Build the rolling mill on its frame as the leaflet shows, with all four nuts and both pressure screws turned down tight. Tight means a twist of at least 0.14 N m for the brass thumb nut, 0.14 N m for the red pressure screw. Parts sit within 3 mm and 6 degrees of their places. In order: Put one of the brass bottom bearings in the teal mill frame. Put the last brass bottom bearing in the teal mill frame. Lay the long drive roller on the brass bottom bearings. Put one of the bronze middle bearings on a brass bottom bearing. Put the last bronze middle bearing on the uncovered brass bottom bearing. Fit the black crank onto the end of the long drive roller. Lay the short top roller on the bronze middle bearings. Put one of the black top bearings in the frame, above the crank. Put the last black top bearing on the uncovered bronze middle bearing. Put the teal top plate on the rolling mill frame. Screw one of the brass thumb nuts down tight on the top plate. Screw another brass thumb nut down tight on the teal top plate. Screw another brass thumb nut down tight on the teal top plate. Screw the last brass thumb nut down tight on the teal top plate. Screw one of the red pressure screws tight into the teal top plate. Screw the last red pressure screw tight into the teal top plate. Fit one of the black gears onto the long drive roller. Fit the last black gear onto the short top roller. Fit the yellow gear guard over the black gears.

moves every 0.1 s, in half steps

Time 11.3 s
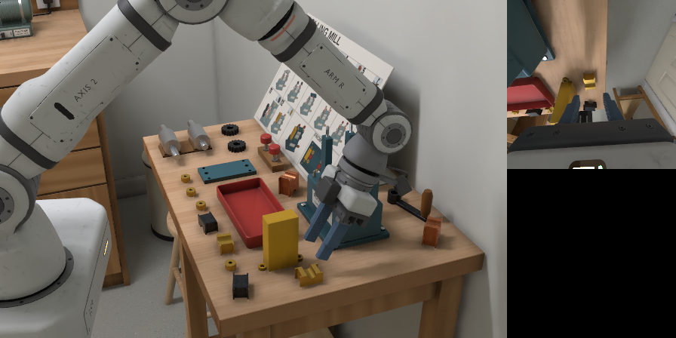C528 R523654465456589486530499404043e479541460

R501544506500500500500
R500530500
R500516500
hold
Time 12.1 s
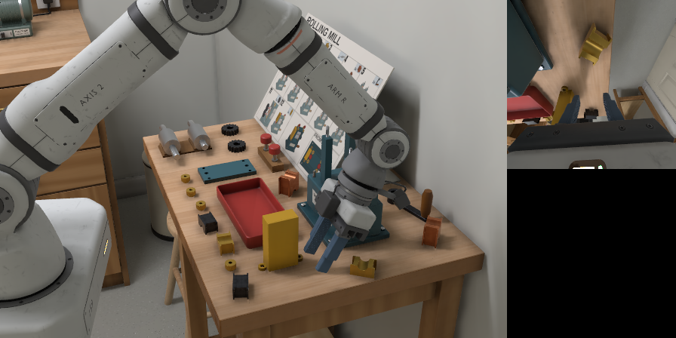C528 R523659465456589486530499404043e482544461

hold
R508490499500504500500
R521478499501512498505
R538470499501532496500
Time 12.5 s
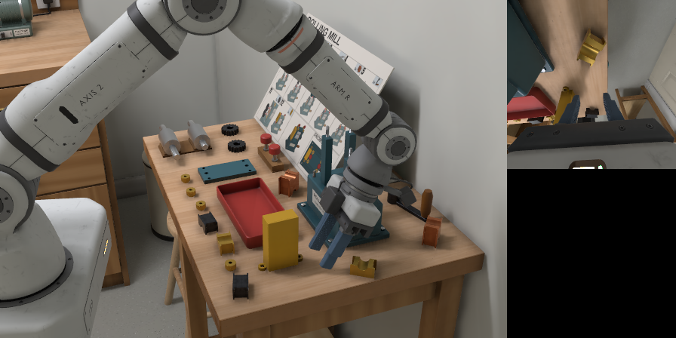C528 R526656465456589489524500403043e482544460

R548470500501552496512
R561484499501566498500
R568500500502570501500
R563516501500562503500
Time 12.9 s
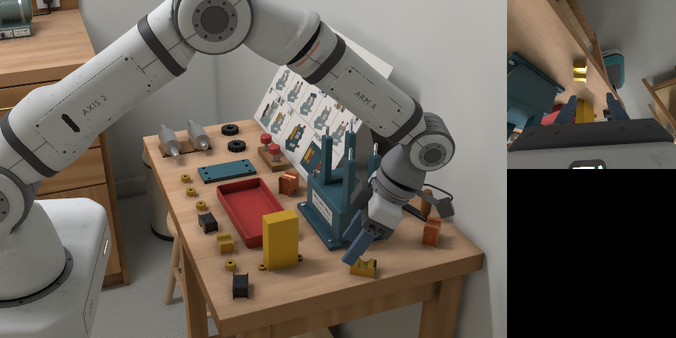C528 R538654465456589509479500402055e486549454

R547524501500550503500
R530524500502530501500
R518520499502514501500
R510512500500504500500
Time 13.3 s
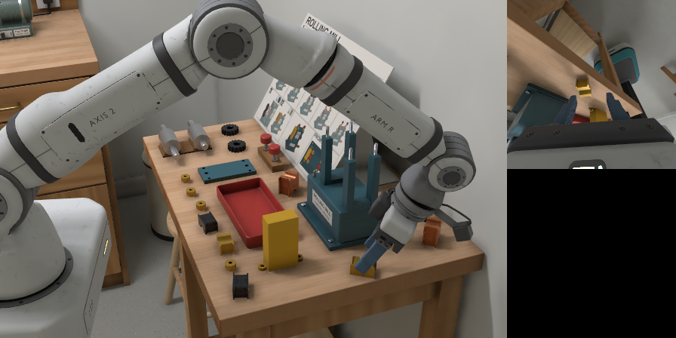C528 R544658465457588518461500408055e491556451

hold
hold
hold
hold
R503506500500492500500
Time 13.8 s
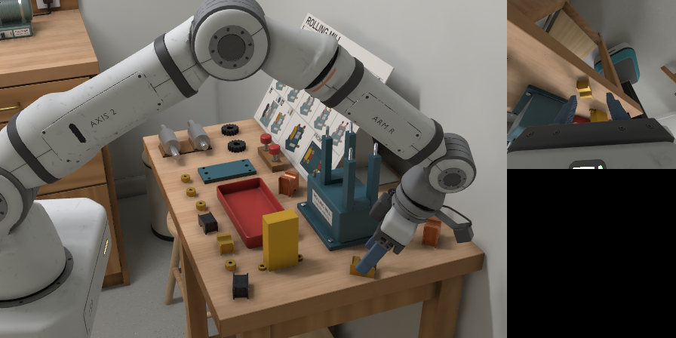C528 R544659465457589518461500408055e492557451

R506514499500484500500
R509526502500484500500
R508534503
R506530502
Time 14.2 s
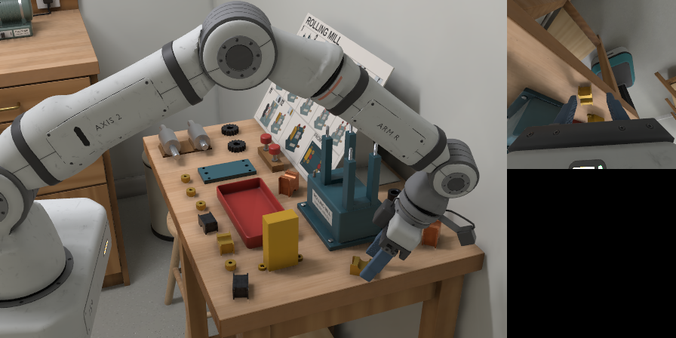C528 R546663465456589514469500405055e494561452

R504524501
R503512500
hold
hold
